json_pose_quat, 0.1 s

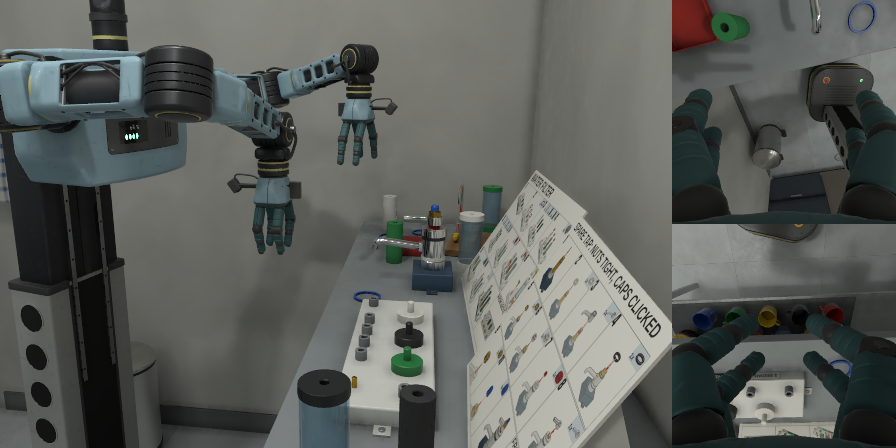R 332 96 148, 0 -1 -100, -20 98 -1, 37, tips 19 -28 130, 19 25 130, -19 25 130, -19 -25 130. L 386 419 282, 0 0 -100, 0 -100 0, 112, tips 19 66 131, 19 -66 131, -19 -66 131, -19 66 131. Base. Camera 855 -884 464, -36 90 -24, 93 37 0
{"right": {"position": [0.332, 0.096, 0.148], "rotation": [0.001, -0.099, 0.995, -0.004], "gripper": 0.037, "thumb": [0.019, -0.028, 0.130], "index": [0.019, 0.025, 0.130], "middle": [-0.019, 0.025, 0.130], "ring": [-0.019, -0.025, 0.130]}, "left": {"position": [0.386, 0.419, 0.282], "rotation": [0.001, 1.000, -0.001, -0.001], "gripper": 0.112, "thumb": [0.019, 0.066, 0.131], "index": [0.019, -0.066, 0.131], "middle": [-0.019, -0.066, 0.131], "ring": [-0.019, 0.066, 0.131]}, "base": [0.000, 0.000, 0.000]}

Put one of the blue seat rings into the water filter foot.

{"right": {"position": [0.306, 0.107, 0.097], "rotation": [0.002, -0.120, 0.993, 0.000], "gripper": 0.054, "thumb": [0.019, -0.035, 0.131], "index": [0.019, 0.035, 0.132], "middle": [-0.019, 0.035, 0.132], "ring": [-0.019, -0.035, 0.132]}, "left": {"position": [0.386, 0.420, 0.282], "rotation": [0.001, 1.000, -0.001, 0.000]}}
